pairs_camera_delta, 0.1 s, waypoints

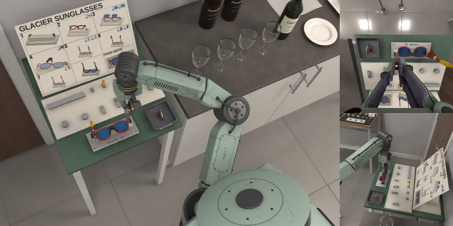R -148 -27 1356, -9 45 89, -89 37 -27, 11. Camera 1372, 9 -45 -89

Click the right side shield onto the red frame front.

position x=-1 y=+4 z=+7 rotation rx=+0.1 ry=+0.0 rz=-0.2 grip=-11
